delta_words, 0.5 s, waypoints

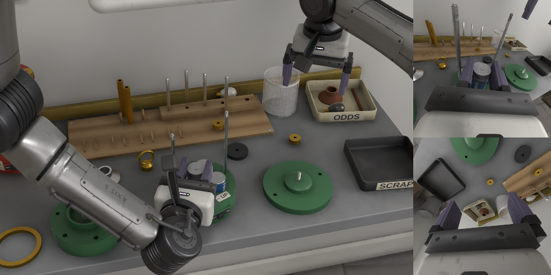R 204 596 860, 0 100 0, -96 0 28, 94. L -22 678 699, 20 2 98, 98 1 -20, 32. Base. Camera 786, 0 65 76, 100 0 0

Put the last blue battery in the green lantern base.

R right 0 L down 7 away 1 tipaway 1 close 6 B500500500
